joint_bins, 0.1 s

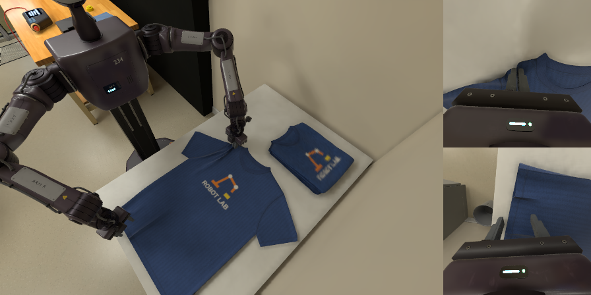R joints 90 49 -112 79 -67 7 103, 528 -315 33, -1 7 -100, -31 95 7, 58. L joints 94 45 -123 81 -60 7 36, 528 316 14, 0 0 -100, 100 -1 0, 3. Torso joints 730. Base. Camera 933 -138 942, -40 36 -84, 66 75 0

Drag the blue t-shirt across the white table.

126 129 131 128 127 127 139 135 128 128 128 128 128 128 128 3 128 128 128 128
